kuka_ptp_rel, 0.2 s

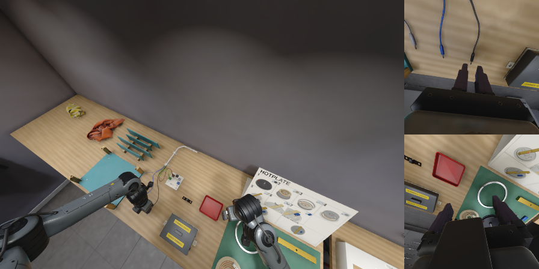R joints -21 7 -17 135 0 -113 19, 274 -167 212, 0 0 -100, 0 -100 0, 94. L joints 60 41 -100 86 -70 -19 -81, 379 283 66, -16 11 -98, -59 -81 0, 20. Torso joints 726. Base. Camera 232 -10 917, 58 -8 -81, -14 -99 0

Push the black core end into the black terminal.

L: PTP_REL {A1 -0.29, A2 -0.43, A3 -0.10, A4 -0.84, A5 0.44, A6 0.02, A7 -0.42}
